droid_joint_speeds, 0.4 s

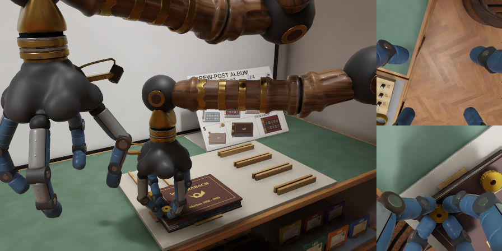R joints -36 20 -16 70 6 -89 134, 493 204 57, 0 0 -100, 13 -99 0, 20, tips 0 -20 179, 20 0 178, 0 20 178, -20 0 178. L joints -47 51 117 136 -45 -102 -28, 347 429 269, 0 -1 -100, -43 -90 1, 114, tips 0 67 179, 66 0 179, 0 -66 179, -66 0 179. Torso joints 555. Base. Camera -116 474 506, 82 -45 -34, -49 -87 -2

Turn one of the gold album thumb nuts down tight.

[0.08, 0.02, -0.13, 0.01, 0.05, -0.02, -0.48, 0.86, 0.000, -0.016, -0.001, 0.014, -0.001, 0.000, -0.001, 0.014, 0.001, -0.013, 0.001, 0.000, 0.00, 0.00, 0.00, 0.00, 0.00, 0.00, 0.00, 0.42, 0.000, 0.000, 0.000, 0.000, 0.000, 0.000, 0.000, 0.000, 0.000, 0.000, 0.000, 0.000, -0.001, 0.000, 0.000, 0.000]
